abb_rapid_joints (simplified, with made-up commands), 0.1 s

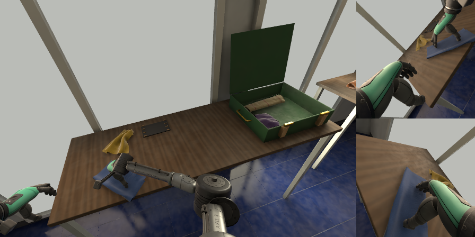R joints 57 27 -71 83 42 -51 26, 558 -19 14, 2 1 -100, 85 52 2, 96, tips 16 -7 123, 21 106 124, 4 106 125, -13 107 122, -28 104 102. L joints 19 64 -28 118 51 -48 17, 481 230 97, 14 -7 -99, -90 41 -16, 65, tips 15 -6 124, 21 -87 125, 4 -87 125, -12 -87 122, -28 -90 109. Torso joints 325. Base. Camera 60 -213 700, 75 -17 -63, -29 -95 -8
T_ROB_R: MoveAbsJ [56.6,26.8,-71.1,82.7,42.4,-51.3,26.2], v10, fine, tool0;
T_ROB_R: g_MoveTo 96.0;
T_ROB_R: Set_thumb [16.1,-7.4,123.1];
T_ROB_R: Set_index [21.2,106.1,123.9];
T_ROB_R: Set_middle [3.8,106.5,125.0];
T_ROB_R: Set_ring [-12.5,106.9,121.5];
T_ROB_R: Set_little [-28.3,104.5,102.2];
T_ROB_L: MoveAbsJ [19.0,64.4,-28.4,118.1,51.5,-47.7,17.2], v10, fine, tool0;
T_ROB_L: g_MoveTo 65.4;
T_ROB_L: Set_thumb [14.6,-6.3,124.3];
T_ROB_L: Set_index [21.3,-86.8,125.0];
T_ROB_L: Set_middle [3.9,-86.7,125.3];
T_ROB_L: Set_ring [-12.4,-87.5,121.9];
T_ROB_L: Set_little [-27.7,-89.5,109.1];
Set_torso [324.5];
Set_base [0.0,0.0,0.0];

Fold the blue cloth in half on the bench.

T_ROB_R: MoveAbsJ [55.0,27.1,-70.4,85.4,36.3,-54.6,34.9], v150, fine, tool0;
T_ROB_R: Set_thumb [16.8,-7.4,122.9];
T_ROB_R: Set_index [21.1,105.7,123.9];
T_ROB_R: Set_middle [3.7,106.2,125.0];
T_ROB_R: Set_ring [-12.5,107.1,121.8];
T_ROB_R: Set_little [-28.2,104.4,102.1];
T_ROB_L: g_MoveTo 65.5;
T_ROB_L: Set_thumb [14.7,-6.3,124.3];
T_ROB_L: Set_index [21.2,-87.0,125.0];
T_ROB_L: Set_ring [-12.4,-87.7,121.9];
T_ROB_L: Set_little [-27.6,-88.7,109.3];
Set_base [-0.1,0.2,0.0];
